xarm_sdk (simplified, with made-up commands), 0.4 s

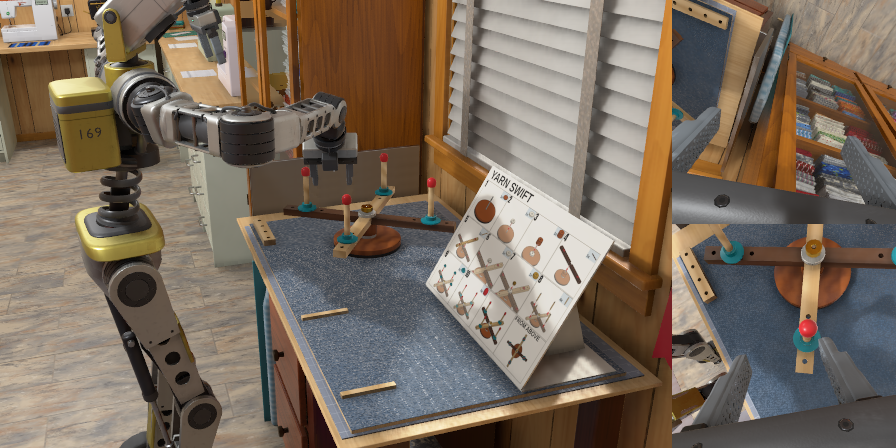R 401 -234 250, 24 46 -86, 89 -46 0, 62. L 324 340 437, 26 0 -97, 0 100 0, 110. Base. Camera -227 -1614 778, 38 84 -39, 90 -43 -2
right.set_servo_cartesian([400.6, -234.0, 250.0, 179.8, -31.0, 62.9])
right.set_gripper_position(480)
left.set_servo_cartesian([324.1, 339.7, 437.3, -180.0, 14.9, -179.9])
left.set_gripper_position(850)
base.move(0.0, 0.0, 0.0)

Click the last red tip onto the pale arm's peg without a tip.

right.set_servo_cartesian([353.2, -231.2, 284.0, 179.9, -31.2, 63.3])
right.set_gripper_position(621)
left.set_servo_cartesian([324.0, 339.7, 437.2, -180.0, 14.9, -179.9])
base.move(-0.1, 0.0, 0.0)
